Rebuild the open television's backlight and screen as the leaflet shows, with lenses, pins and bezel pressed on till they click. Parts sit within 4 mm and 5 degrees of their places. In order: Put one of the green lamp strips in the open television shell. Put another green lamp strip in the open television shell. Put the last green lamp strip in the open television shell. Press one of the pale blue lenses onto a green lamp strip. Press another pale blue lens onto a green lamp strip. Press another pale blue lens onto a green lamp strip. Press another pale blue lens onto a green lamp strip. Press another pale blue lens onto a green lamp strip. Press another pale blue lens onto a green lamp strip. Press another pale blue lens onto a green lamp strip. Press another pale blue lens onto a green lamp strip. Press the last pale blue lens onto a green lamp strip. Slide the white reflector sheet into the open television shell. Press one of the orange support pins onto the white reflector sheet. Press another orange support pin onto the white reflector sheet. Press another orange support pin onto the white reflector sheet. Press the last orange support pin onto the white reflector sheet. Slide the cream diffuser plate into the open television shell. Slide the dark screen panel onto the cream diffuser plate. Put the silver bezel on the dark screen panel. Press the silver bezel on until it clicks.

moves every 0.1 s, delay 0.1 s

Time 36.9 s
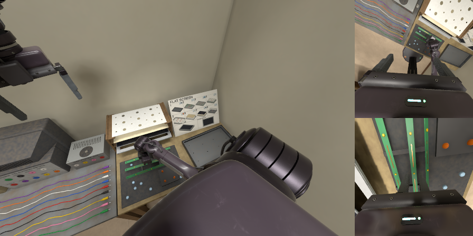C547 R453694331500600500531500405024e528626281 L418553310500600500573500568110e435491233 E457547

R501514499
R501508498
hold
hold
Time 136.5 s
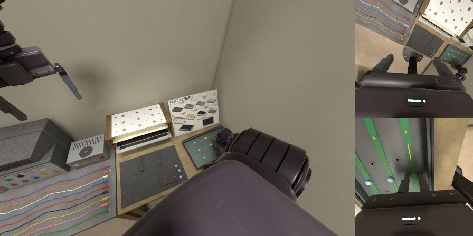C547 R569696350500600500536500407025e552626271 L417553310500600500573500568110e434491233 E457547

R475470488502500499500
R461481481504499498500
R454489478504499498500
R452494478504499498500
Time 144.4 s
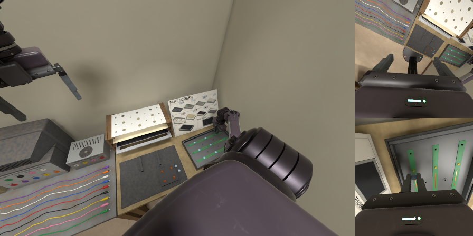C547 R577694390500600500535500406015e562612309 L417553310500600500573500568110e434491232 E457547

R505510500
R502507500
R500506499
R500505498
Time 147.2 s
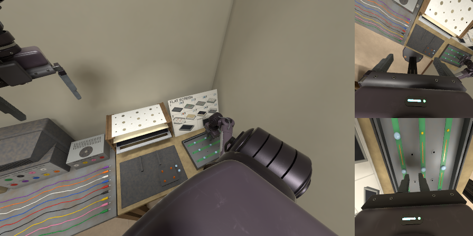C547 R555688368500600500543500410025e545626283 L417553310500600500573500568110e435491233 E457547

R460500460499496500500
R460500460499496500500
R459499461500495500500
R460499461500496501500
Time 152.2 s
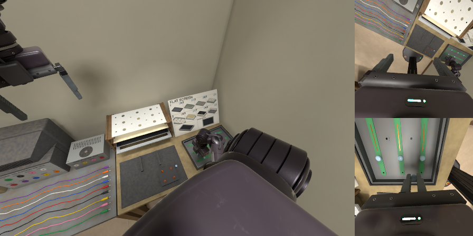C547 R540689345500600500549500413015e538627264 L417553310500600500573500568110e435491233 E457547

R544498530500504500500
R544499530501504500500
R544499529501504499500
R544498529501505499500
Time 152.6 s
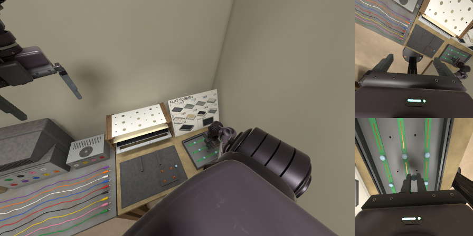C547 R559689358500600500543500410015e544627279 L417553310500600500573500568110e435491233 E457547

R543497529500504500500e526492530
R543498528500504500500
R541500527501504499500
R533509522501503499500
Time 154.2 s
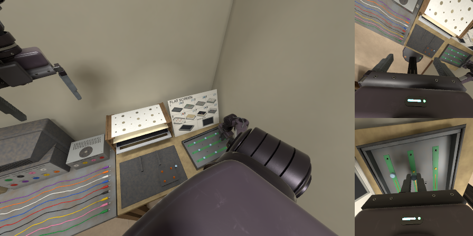C547 R584694375500600500535500406015e563619295 L417553310500600500573500568110e434491233 E457547

hold
R499498498
hold
hold
hold
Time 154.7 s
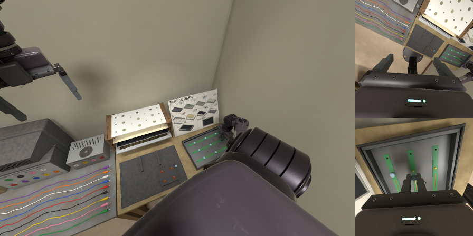C547 R584694375500600500535500406015e563619295 L417553310500600500573500568110e434491233 E457547

R503505500
R505511501
R504511500
R502508499
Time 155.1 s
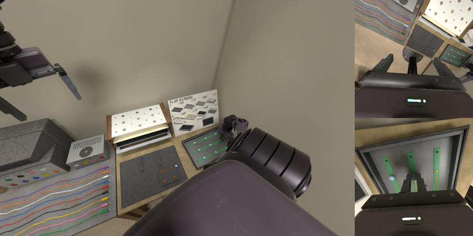C547 R585698376500600500535500406015e565617297 L417553310500600500573500568110e434491233 E457547

R500506498500500499500
R499506498
R499507498
R499510497
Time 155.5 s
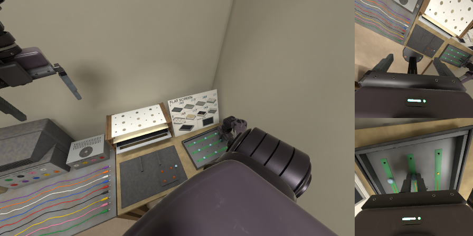C547 R586700377501600500536500407015e566617298 L417553310500600500573500568110e434491233 E457547

hold
hold
hold
hold
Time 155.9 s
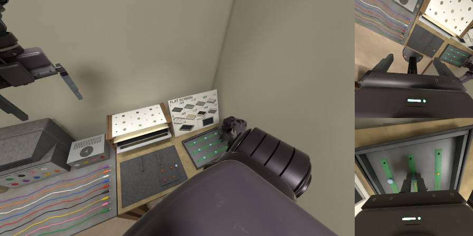C547 R586700377501600500536500407015e566617299 L417554311500600500573500568110e435491235 E457547

R499504498
R499500498500500501510
R499499498
hold
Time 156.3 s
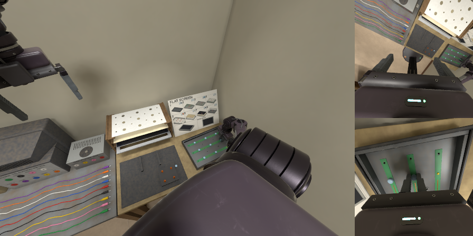C547 R585700376500600500536500407015e566617297 L417553310500600500573500568110e434491233 E457547

hold
R499495498
R497479497
R492466495
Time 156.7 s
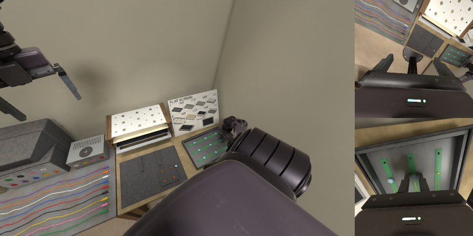C547 R585697375500600500536500407025e565618296 L417553310500600500573500568110e434491233 E457547

R478472486
R462485477e465518480
R454494472e462517475
R452497471e467512473
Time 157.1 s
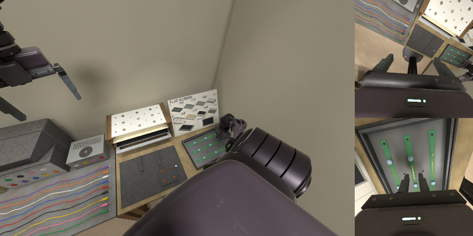C547 R571688367500600500535500406025e551624287 L417553310500600500573500568110e434491233 E457547

R452499472e472508472
R453500472
R454500472
R454500472
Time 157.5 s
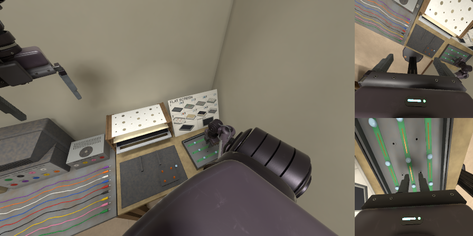C547 R550688356500600500535500406025e540627274 L417553310500600500573500568110e435491233 E457547

R453500472
R453499473
R453499473
R454500472
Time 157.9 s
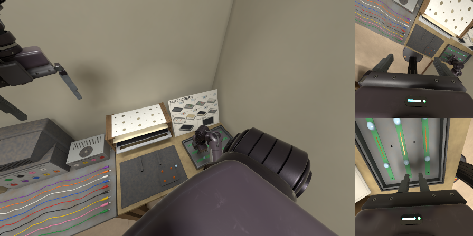C547 R530688344500600500535500406025e539627261 L417553310500600500573500568110e435491233 E457547

R454500472
R454500472
R454500472
R456502474
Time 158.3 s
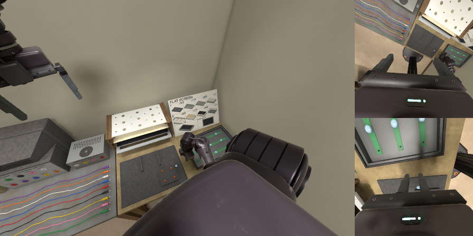C547 R509688332500600500535500406025e546625256 L417553310500600500573500568110e435491234 E457547

R466512480
R478521487
R491515493
R498505498
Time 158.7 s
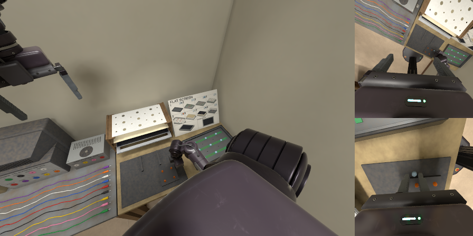C547 R499695326500600500535500406025e554625261 L417553310500600500573500568110e435491233 E457547

hold
R500499499500500500500
hold
hold
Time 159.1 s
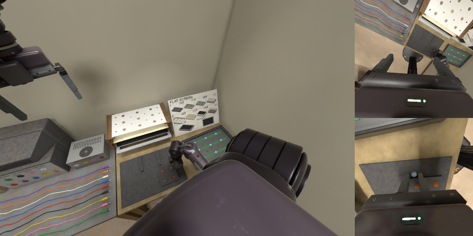C547 R498695326500600500535500406025e553625261 L417553310500600500573500568110e435491233 E457547

hold
hold
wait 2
R501505498
R501511498
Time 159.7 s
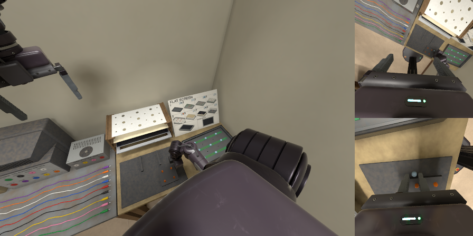C547 R498695326500600500535500406025e554625261 L417553310500600500573500568110e435491233 E457547

R501512499
R500510499
R500506499
hold
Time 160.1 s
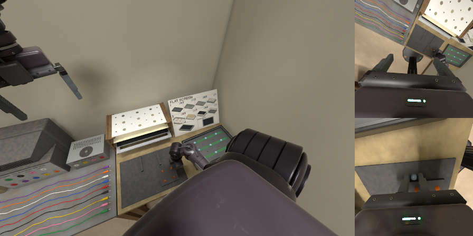C547 R499701326500600500535500406025e556625264 L417553310500600500573500568110e435491233 E457547

hold
R500499499500500500476
hold
hold
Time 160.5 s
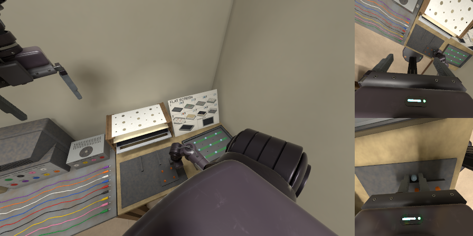C547 R499701326500600500535500406025e556625265 L417553310500600500573500568110e435491233 E457547

hold
hold
hold
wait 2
R501481499
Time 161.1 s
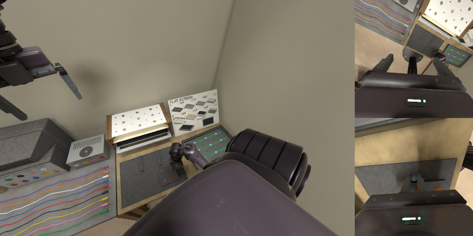C547 R499701326500600500535500406015e556625264 L417553310500600500573500568110e435491233 E457547

R505464501
R521469506
R539482512
R548492516
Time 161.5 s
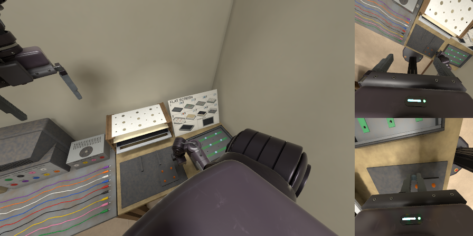C547 R508689330500600500535500406015e547625255 L417553310500600500573500568110e435491234 E457547

R550498517
R550499518
R550499518
R550499517
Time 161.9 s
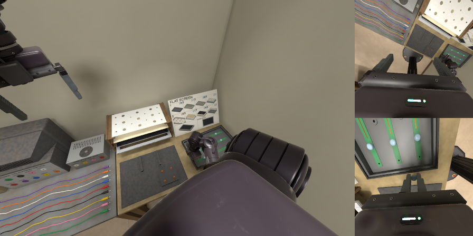C547 R529689338500600499536500407015e539626256 L417553310500600500573500568110e435491233 E457547

R550499517
R550499517
R550498518
R550498518
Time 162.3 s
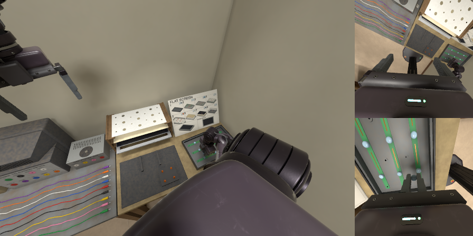C547 R551689346500600500536500407015e537627266 L417553310500600500573500568110e435491233 E457547

R550499517
R550499517
R550498517
R549498517
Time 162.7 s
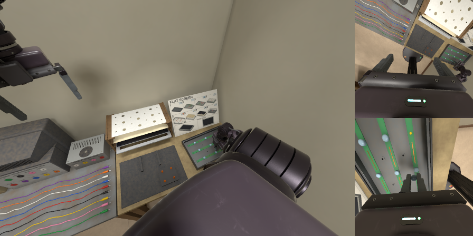C547 R574689354500600499536499407015e545627279 L417553310500600500573500568110e435491233 E457547

R547500516
R538508512
R526515508
R512511503
